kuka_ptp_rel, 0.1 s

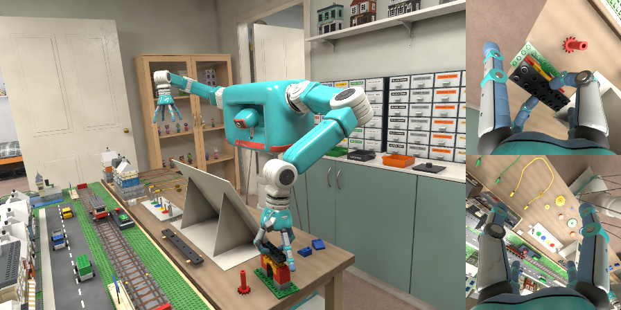R joints 75 101 -55 123 113 -96 -48, 333 -396 1153, 0 1 -100, 0 100 1, 126, tips 0 -73 123, 72 0 123, 0 72 123, -72 0 123. L joints 49 79 -75 83 -90 53 4, 455 523 846, 14 -2 -99, 97 -18 14, 27, tips 0 21 111, 83 0 119, 0 -20 110, -76 0 121. Torso joints 503. Base. Camera 907 1039 1269, -55 -81 -22, -82 57 -8

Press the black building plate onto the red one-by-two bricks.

L: PTP_REL {A1 -0.01, A2 -0.12, A3 -0.01, A4 -0.13, A5 -0.01, A6 -0.01, A7 -0.03}
L: GRIP(12.4)
